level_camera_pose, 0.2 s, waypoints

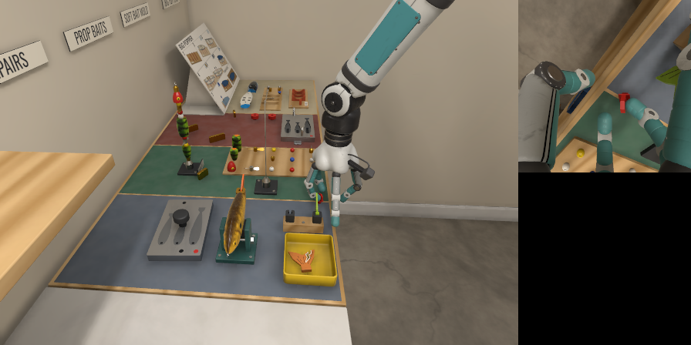R 164 502 634, -1 100 1, -91 -1 41, 46, tips 0 -30 147, 111 -36 131, 20 27 148, -18 25 147, -113 -37 129. Base. Camera 529, -1 56 83, 100 3 0
R541625408499600501409499541046t500500500i500500500m500500500r500500500l500500500 B500500500

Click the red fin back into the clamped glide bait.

R541626408500600501409499541046i502499498m498499500r499500500
